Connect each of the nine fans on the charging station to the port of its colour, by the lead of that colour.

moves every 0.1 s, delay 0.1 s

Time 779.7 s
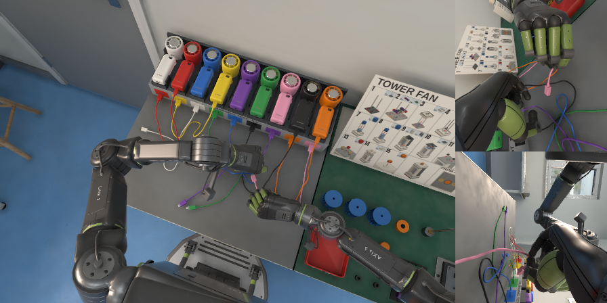C572 R521713290456552574410469469000t518539606i519553607m507544564r490542557l478541552e617676214 L518711308503597525401500514010t517471606i517435608m506457574r490460566l479461560e430703305

L512510488497494502500e533532480
L507510489499496501500e520522484
L503505494500498500500e509511491
L500500498
hold
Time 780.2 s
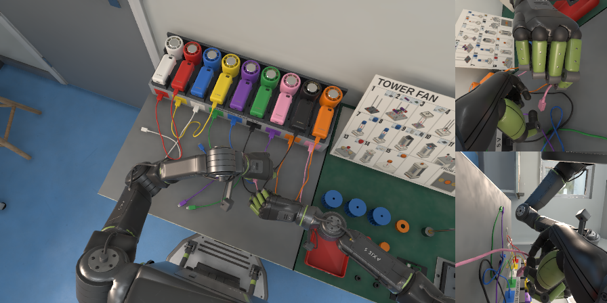C572 R521713290454550574412466469000t518539606i519553607m507544564r490542557l478541552e617678213 L523715304499598521400498504010t517471606i517435608m506457574r490460566l479461560e440713298

hold
hold
hold
R498498500
R497498500 L498499500
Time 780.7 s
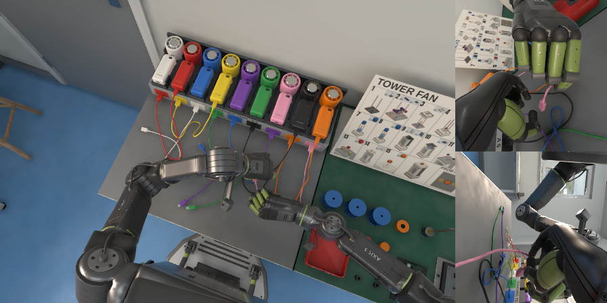C572 R521713290455550574411466469000t518539606i519553607m507544564r490542557l478541552e617678213 L523715304499598522400498505010t517471606i517435608m506457574r490460566l479461560e440713298

hold
hold
hold
L497501497501495498500e506515487
L495504494503491496500e511527474
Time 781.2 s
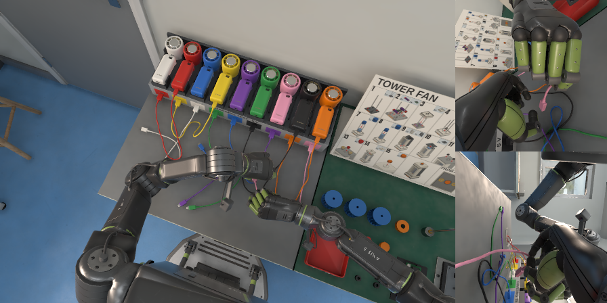C572 R521713290454550574411466469000t518539606i519553607m507544564r490542557l478541552e617678213 L522715304500598522400499504010t517471606i517435608m506457574r490460566l479461560e441715295

L495505493503489496500e510527471
L495503495503490497500e508520476
L496502496501494498500e505512485
R499500499 L500502498499501501500
hold
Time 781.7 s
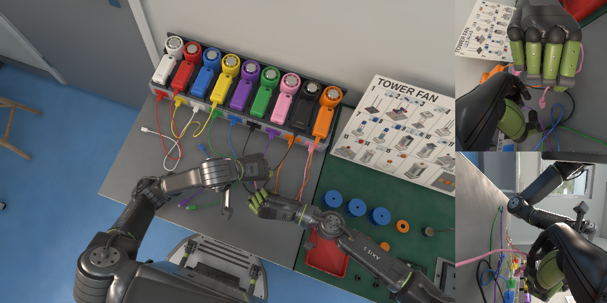C572 R521713290455550574411466469000t518539606i519553607m507544564r490542557l478541552e617677213 L521715304501596527401504491010t517471606i517435608m506457574r490460566l479461560e443722289

hold
hold
hold
L500496499500500500500
L500493499
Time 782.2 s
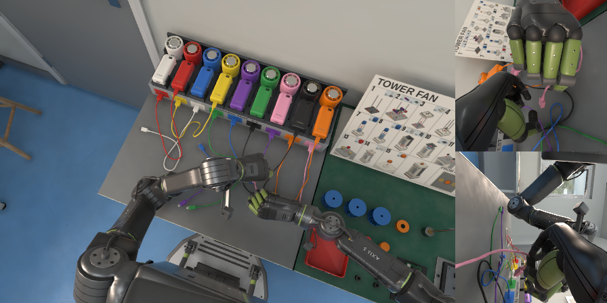C572 R521713290455550574411466469000t518539606i519553607m507544564r490542557l478541552e617678213 L520716304501596527400503491010t517471606i517435608m506457574r490460566l479461560e443721289

L499490500
L499492499
hold
hold
R499499499
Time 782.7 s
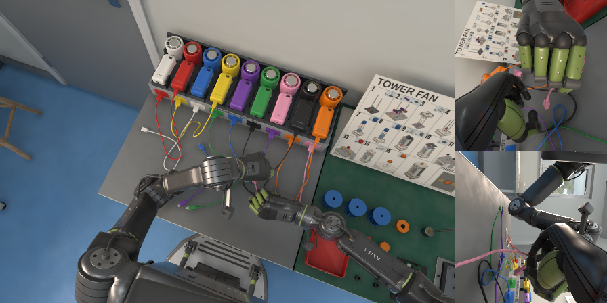C572 R521713290454550574411466469000t518539606i519553607m507544564r490542557l478541552e617678213 L521713304501596527400503491010t517471606i517435608m506457574r490460566l479461560e445720290

hold
L499495499
L498485499e510495504
L495477501502504500500e507490509
L488474503505513499500e489482518
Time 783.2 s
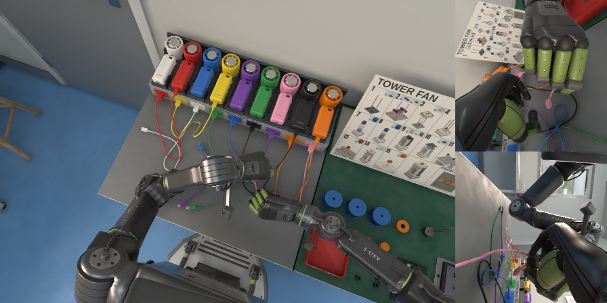C572 R521713290454550574412466469000t518539606i519553607m507544564r490542557l478541552e617678213 L520709304501596527400503492010t517471606i517435608m506457574r490460566l479461560e447718292

L480475506508520499500e476482520
L475478508509524499500
L476480507510525498500
L477482507510524498500
L479484507509522499500
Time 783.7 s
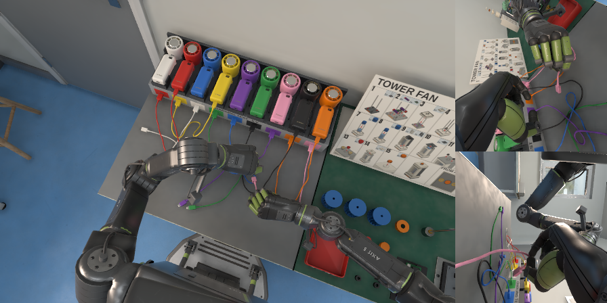C572 R521713290454550574411466469000t518539606i519553607m507544564r490542557l478541552e617678213 L510696308517590539406503533010t517471606i517435608m506457574r490460566l479461560e434710300

L483488505506517500500e477487507
L488492503504511500500e479487507
L494496502502505500500e489493504
hold
L500499499
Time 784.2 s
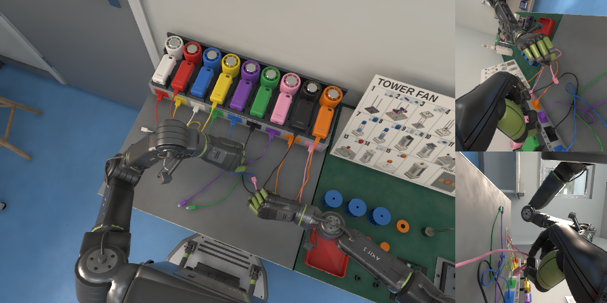C572 R521713290454550574411466469000t518539606i519553607m507544564r490542557l478541552e617678213 L504692311527587542416500554010t517471606i517435608m506457574r490460566l479461560e426706302

hold
hold
hold
L500499499500501499500
L502498497501503499500
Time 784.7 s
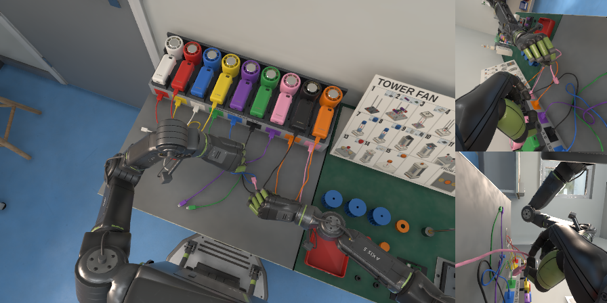C572 R521713290455550574411466469000t518539606i519553607m507544564r490542557l478541552e617678213 L504692310527587542416500554010t517471606i517435608m506457574r490460566l479461560e426706302

L505497495501505498500e498497501
L508496492502508497500e496495502
L511496490502511496500e497495503
L514495488502514494500e498495503
L516493485502516492500e497493504
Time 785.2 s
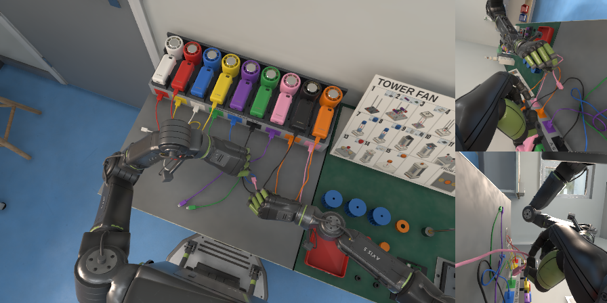C572 R521713290455550574411466469000t518539606i519553607m507544564r490542557l478541552e617678213 L510690307538584540425503566010t517471606i517435608m506457574r490460566l479461560e425703303

L517492482503517491500e496492505
L519491480502518489500e496491505
L520489479501518487500e495489505
L520487479500518485500e494488505
L519485481499516483500e494489504
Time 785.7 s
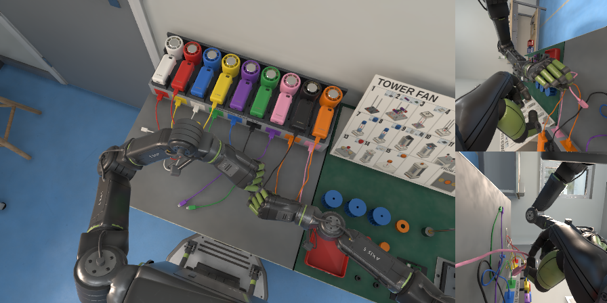C572 R521713290454550574411466469000t518539606i519553607m507544564r490542557l478541552e617678213 L521685296565572525453512587010t517471606i517435608m506457574r490460566l479461560e423697307

L519483485499513482500e494486505
L519481490498510481500e493485505
L519481497497505479500e492486504
L519481506496500479500e492486504
L518482516496494480500e492486503
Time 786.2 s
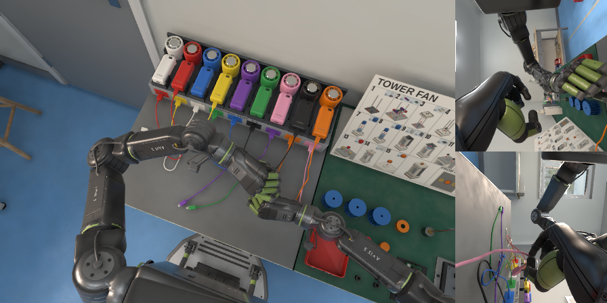C572 R521713290455550574411466469000t518539606i519553607m507544564r490542557l478541552e617678213 L534675290589544509477528593010t517471606i517435608m506457574r490460566l479461560e419689309

L517483527496488481500e492483503
L514484535495483484500e492483503
L511482538492480487500e494485503
L507480537488480489500e496485503
L503479531485481492500e498489502
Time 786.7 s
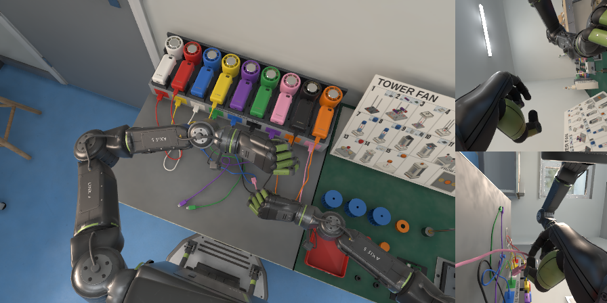C572 R521713290454550574411466469000t518539606i519553607m507544564r490542557l478541552e617678213 L542665308593519531463548580010t517471606i517435608m506457574r490460566l479461560e416680311

L501481526482483495500e500490502
L500485521479484497500e501491502
L499495520479485501500e501492502
L498505518479485505500e502490503
L496511514479486508500e502491502
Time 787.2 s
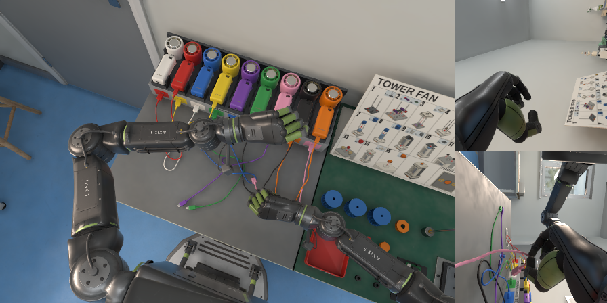C572 R521713290455550574411466469000t518539606i519553607m507544564r490542557l478541552e617678213 L543659323580531550445572543010t517471606i517435608m506457574r490460566l479461560e416674312

L494517510480487511500e501490502
L492522506482489514500e500488502
L489528501483491516500e502492501
L487527497484492517500e502492501
L485529492485494518500e502491501
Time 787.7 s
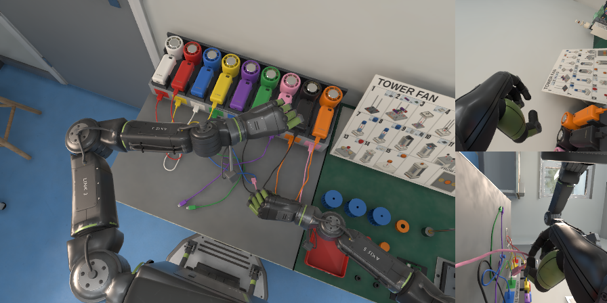C572 R521713290455550574411466469000t518539606i519553607m507544564r490542557l478541552e617677213 L538673327557566549423563504010t517471606i517435608m506457574r490460566l479461560e417669313

L484529488487496518500e502490501
L482526486488497518500e501490501
L481524484489498518500e501491501
L481521483490499517500e501493501
L482517483491500515500e500493501
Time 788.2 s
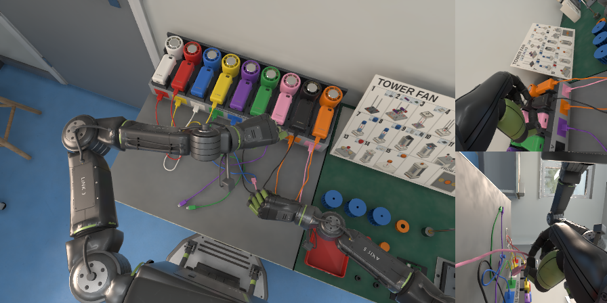C572 R521713290454550574411466469000t518539606i519553607m507544564r490542557l478541552e617678213 L528688321529589535407535488010t517471606i517435608m506457574r490460566l479461560e417666313

L482515484492501514500e501493501
L483511486493502513500e501494501
L486508488495502510500e501497500
L489506490496501508500
L491505492497501506500
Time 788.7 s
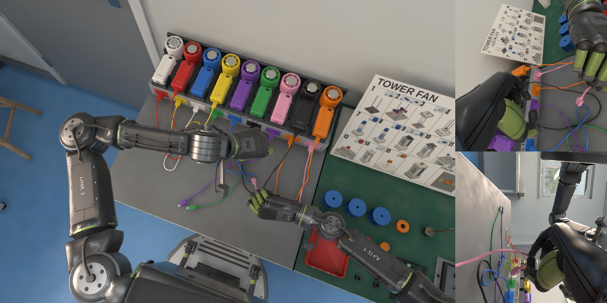C572 R521713290455550574411466469000t518539606i519553607m507544564r490542557l478541552e617677213 L518697312505598521401508487010t517471606i517435608m506457574r490460566l479461560e417662313

L494502494498501504500
L497500497
hold
hold
L502509496499500500500
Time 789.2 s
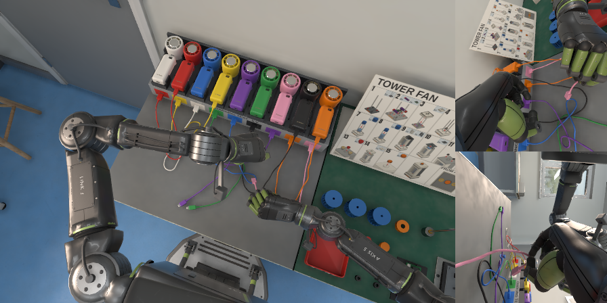C572 R521713290455550574411466469000t518539606i519553607m507544564r490542557l478541552e617678213 L516698310500598518401502488010t517471606i517435608m506457574r490460566l479461560e417662314

L504519494498499499500
L506528492497499499500
L507532490497499500500
L507531489498500500500
L506527488498500499500
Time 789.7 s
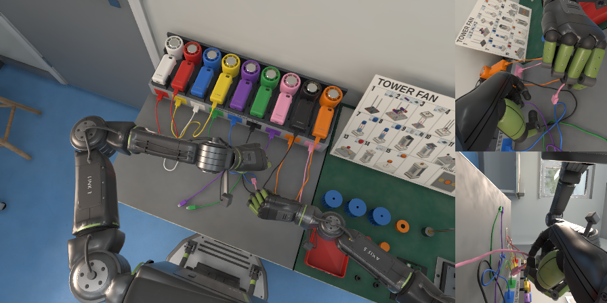C572 R521713290455550574411466469000t518539606i519553607m507544564r490542557l478541552e617678213 L519713305500599513401502487010t517471606i517435608m506457574r490460566l479461560e421671314

L504520488
L502513488
L500506492
hold
L499500500
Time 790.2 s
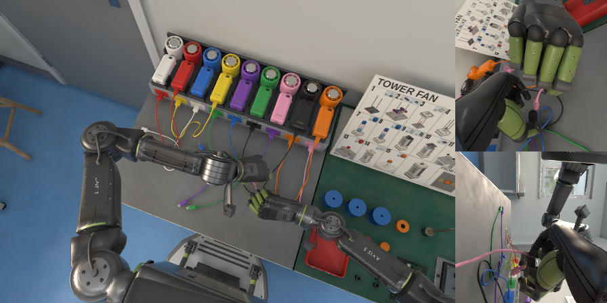C572 R521713290454550574411466469000t518539606i519553607m507544564r490542557l478541552e617678213 L521720301501599512401503486010t517471606i517435608m506457574r490460566l479461560e423676313

hold
hold
hold
L500501497
L500503494
L500504492
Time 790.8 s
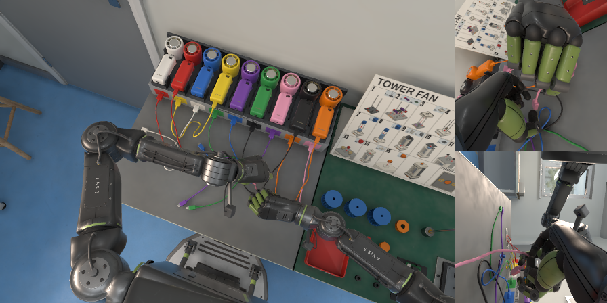C572 R521713290455550574411466469000t518539606i519553607m507544564r490542557l478541552e617678213 L521721300501599512401503486010t517471606i517435608m506457574r490460566l479461560e423677313

L500504493
hold
L500500499
hold
Lt500495500i500505500
hold
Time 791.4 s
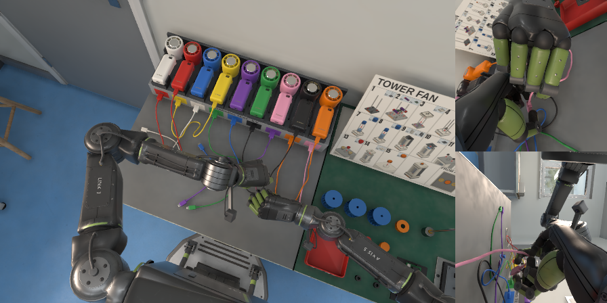C572 R521713290455550574411466469000t518539606i519553607m507544564r490542557l478541552e617678213 L521722298501599512401503486010t517471606i517435608m506457574r490460566l479461560e424678313

Li501505500
Li501505500
Lt500499500i501505500
Lt500502500i500501500
Lt500498498i500503497m500500499r500500499l500500499
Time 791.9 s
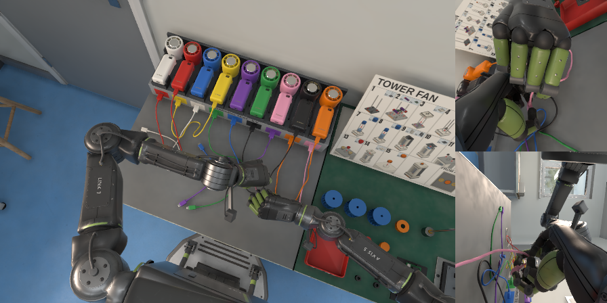C572 R521713290455550574411466469000t518539606i519553607m507544564r490542557l478541552e617678213 L521722298501599512401503486002t517467607i519442609m506457574r490460566l479461560e424678313

Lt501493496i501507495m500500497r500500497l500500497
Lt502489494i502509494
Lt502491495i502509495m500500497r500500497l501500497
Lt501489495i502511495m500500497r500500497l501499498
Lm500500497r500500497l501499498
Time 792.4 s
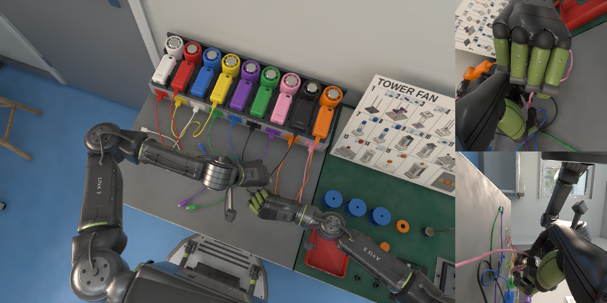C572 R521713290454550574412466469000t518539606i519553607m507544564r490542557l478541552e617678213 L521722298501599512401503486001t518466605i519442607m506457570r490460562l479461556e424678313

Lm500500497r500500497l500500498
Li502511494m500500497r500500497l500500498
hold
Rt500502498i500498499m500500501r500500501l500500501 Lm500500497r500499498l500499498
Rt500497499i499504500m500501503r500500503l501499503
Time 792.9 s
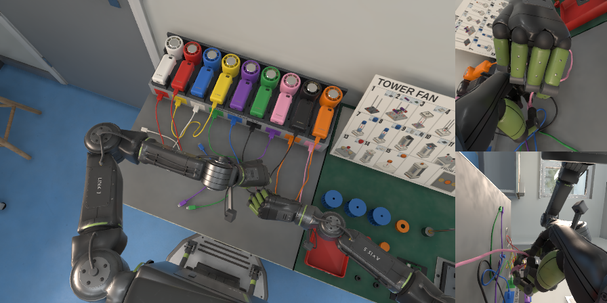C572 R521713290455550574411466469000t518539606i519553607m507544564r490542557l478541552e617678213 L521722298501599512401503486001t518466606i519442608m506457566r491460558l479460553e424678313

Rt500492501i499510501m500499504r500499503l500499503
Rt500490501i498512501m500499508r500498507l501498505 Lm500499499r499499499l500499499
Rl500499504
Rm499500505l501499504
Ri500501500r500500502l500500502 Lm500499499r500499499
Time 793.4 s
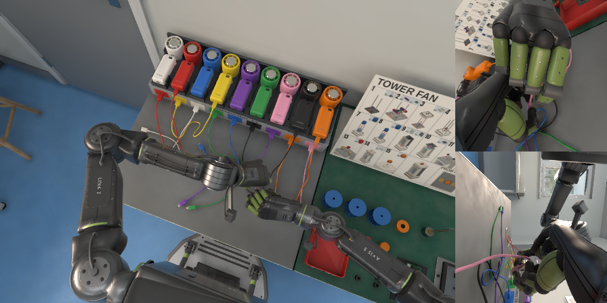C572 R521713290455550574411466469010t517529607i517565608m507543573r490540565l478539558e617678213 L521722298501599512401503486002t518466606i519442608m506456563r490458557l478458551e424678313

Rm500500501
R501495496t500498500i500502500
R505486489
R513480488503498496500t500497500i500502500
R522478493509494490500
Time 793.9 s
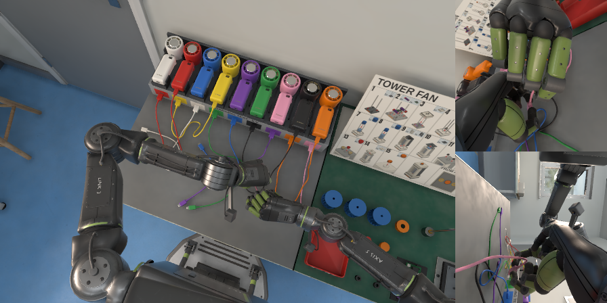C572 R522710288455550574411466469012t517527607i517567608m506543574r490540566l478539560e618675211 L521722298501599512401503486002t518466606i519442608m506455562r490458556l478458551e424678313

R527477503514491486500 L500497502503501500500
R529477515517489485500 L501495508508504501500
R527476525517488490500 L501493515514508501500
R522475532516488498500 L502490520519511501500e502487502
R517475537514488504500 L503489524522512501500e501486502
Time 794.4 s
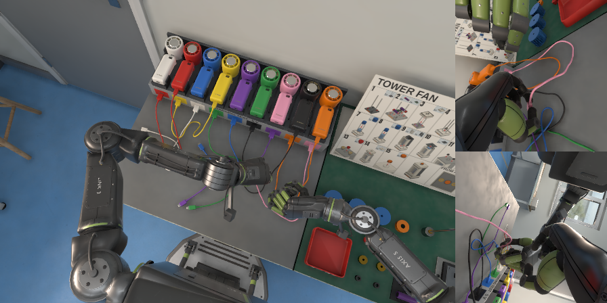C572 R538696294449537578416497447015t518526607i518568608m506543574r490540566l478539560e619668209 L522720304502596527400503495002t518466606i519442608m506455562r490458556l478458551e425674314

R514476540513488507500 L505490525523513500500e500490501
R512478542512489509500 L507492527521513499500e496492501
R509484543511490509500 L509494527518512498500
R506489540509492508500 L511496527514511498500
R503494532507494506500 L512499526511511497500
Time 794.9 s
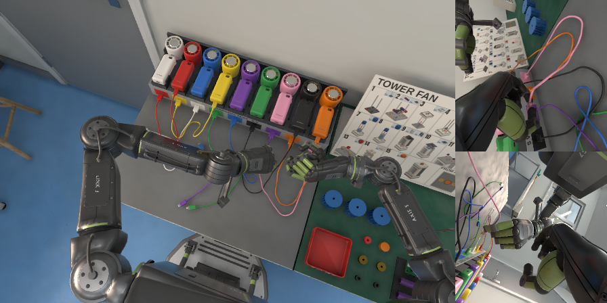C572 R544685317429511570429500429015t517526607i518568608m506543574r490540566l478539560e612674232 L527715320513579560402501520002t518466606i519442608m506455562r490458556l478458551e424670315

R501497520504497504500 L513500524509510497500
R500498508 L513500524509510497500
L513499522508509497500
L511499518507508497500
L507500512505505498500
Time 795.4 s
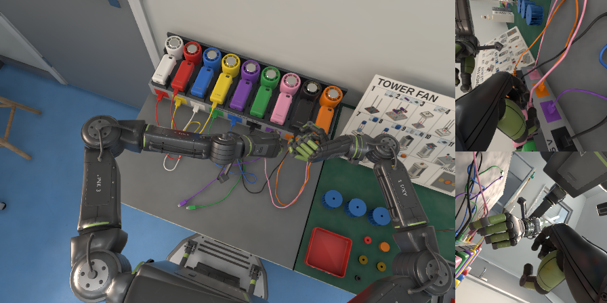C572 R545683325426503567433500426015t517526607i518568608m506543574r490540566l478539560e608676238 L535715334529567568407501538002t518466606i519442608m506455562r490458556l478458551e425670315

R499499499 L503500506502502499500
L500499501
hold
hold
hold
L500498502
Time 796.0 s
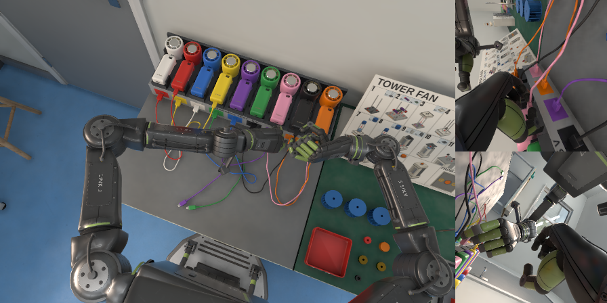C572 R545683325426504568432500426015t517526607i518568608m506543574r490540566l478539560e608676238 L537715336532565569409501541002t518466606i519442608m506455562r490458556l478458551e426670315

L501496505
L502496506
L502497505
L501498504
L501498504
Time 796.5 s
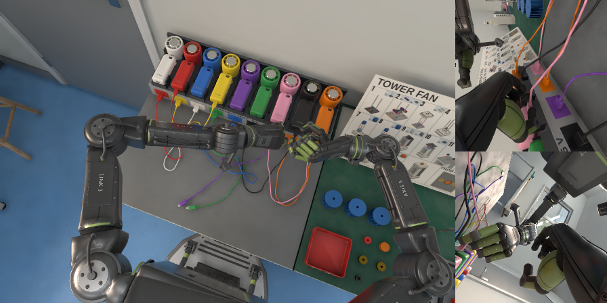C572 R545683325426504568432500426015t517526607i518568608m506543574r490540566l478539560e608676238 L538714339532565569409501541002t518466606i519442608m506455562r490458556l478458551e427668315

hold
hold
hold
L499500500
L500500501
hold
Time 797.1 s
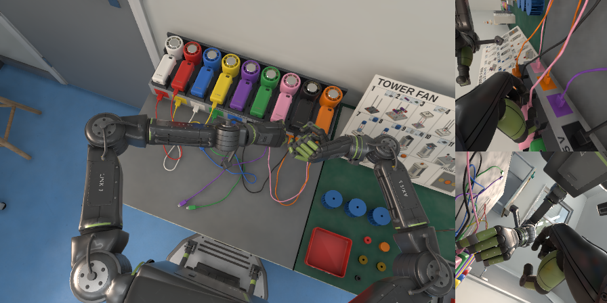C572 R545683325426504568432500426015t517526607i518568608m506543574r490540566l478539560e608676238 L539715340532565569409501541002t518466606i519442608m506455562r490458556l478458551e428668315

L500499501
hold
L499498500
L499498500
hold
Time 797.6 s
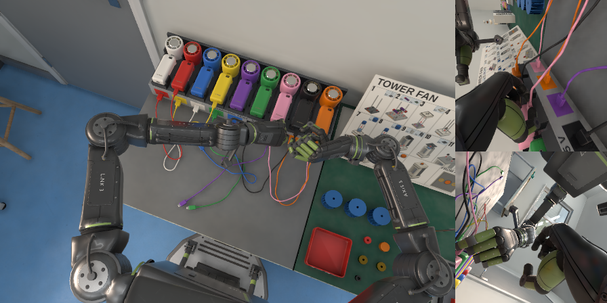C572 R545683325426504568432500426015t517526607i518568608m506543574r490540566l478539560e608676238 L539714341532565569409501541002t518466606i519442608m506455562r490458556l478458551e428668315

hold
L499499501
hold
L500499501
L500499501
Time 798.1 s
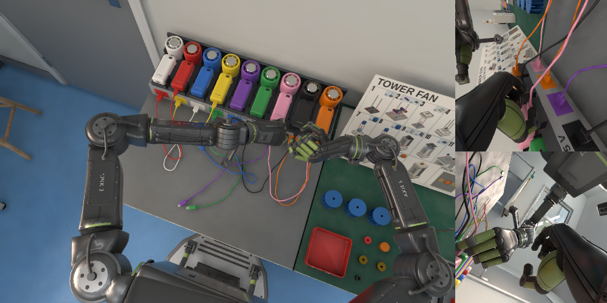C572 R545683325426504568432500426015t517526607i518568608m506543574r490540566l478539560e608676238 L539715341532565569409501541002t518466606i519442608m506455562r490458556l478458551e428668315

L500499502
hold
L499499501
hold
hold
L499499502500500501500
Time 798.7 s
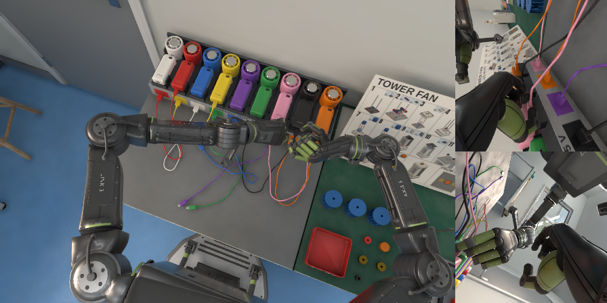C572 R545683325426504568432500426015t517526607i518568608m506543574r490540566l478539560e608676238 L539715342532565569409501541002t518466606i519442608m506455562r490458556l478458551e428667315

L499499504501500502500t501483491i503517489m500500501
L500499505t503478487i505521484r500499500
L500499506501500501500t503478486e505492501
Re500496501 L500498507501500502500t502477485i505523483
L499498507501499503500
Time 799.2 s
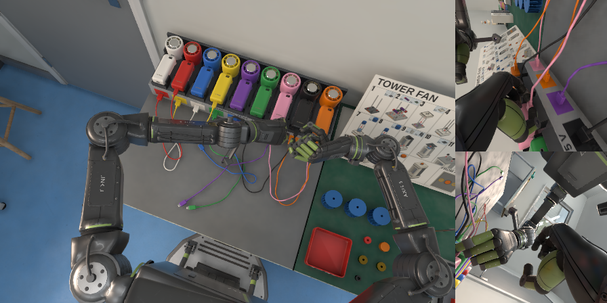C572 R545683324426504568432500426015t517526607i518568608m506543574r490540566l478539560e608676238 L539715342531565570409499542002t519466606i518442608m506455563r490457556l478458551e429665316

R500498500501500500500 L499498508501499501500i505522484m500500499
L499501506500500499500
hold
L498499503500499501500
hold
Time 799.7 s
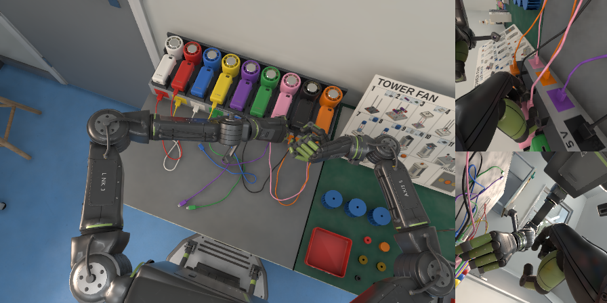C572 R545683324426503567433500426015t517526607i518568608m506543574r490540566l478539560e608675238 L540715344530565570409498542002t520466606i519442608m506455562r490457556l478458551e430663316

R499499500
hold
hold
L499499503500500501500t500475483i505524482
L500498504499500501500t501474482
